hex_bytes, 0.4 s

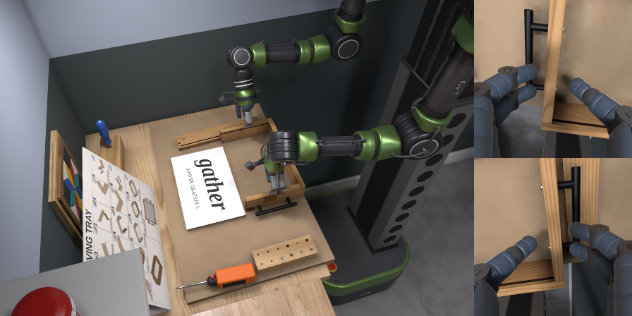R 2 988 996, -2 100 8, -28 -9 96, 34, tips 0 -26 146, 12 25 146, -12 25 147. L 84 988 714, 2 100 -8, -28 9 96, 33, tips 0 26 146, 12 -24 146, -12 -25 146. Base. Camera 1951, -2 77 64, 100 3 0

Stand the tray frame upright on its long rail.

8028049BD800800800D8C8007F58098007DD8028008018027F67FF9CC8017F97E2DBD8007FF809800809805800818802800800800
